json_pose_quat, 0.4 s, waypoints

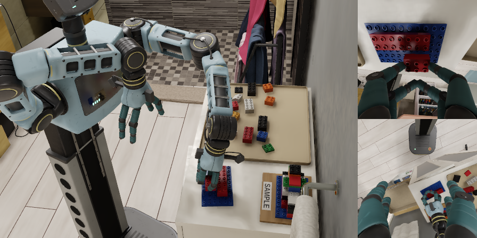R 338 -86 285, 0 0 -100, 0 100 0, 112, tips 19 -66 131, 19 66 131, -19 66 131, -19 -66 131. L 485 -15 61, -23 -12 -96, 52 -86 -2, 40, tips 18 27 130, 19 -30 131, -19 -5 124, -19 5 124. Base. Camera 984 -759 1062, -47 61 -64, 83 55 -8
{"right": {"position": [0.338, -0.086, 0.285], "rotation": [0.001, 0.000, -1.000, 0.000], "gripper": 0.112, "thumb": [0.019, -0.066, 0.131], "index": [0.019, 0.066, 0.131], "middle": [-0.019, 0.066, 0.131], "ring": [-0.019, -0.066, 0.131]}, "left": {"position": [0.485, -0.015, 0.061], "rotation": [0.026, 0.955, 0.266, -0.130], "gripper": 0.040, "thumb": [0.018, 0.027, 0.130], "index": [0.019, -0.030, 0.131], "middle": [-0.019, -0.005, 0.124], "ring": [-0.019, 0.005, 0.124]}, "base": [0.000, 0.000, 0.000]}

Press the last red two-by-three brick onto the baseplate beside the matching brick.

{"left": {"position": [0.487, -0.015, 0.044], "rotation": [0.023, 0.954, 0.271, -0.126], "gripper": 0.025, "thumb": [0.018, -0.005, 0.116], "index": [0.018, 0.020, 0.101], "middle": [-0.019, 0.017, 0.109], "ring": [-0.019, -0.017, 0.108]}}
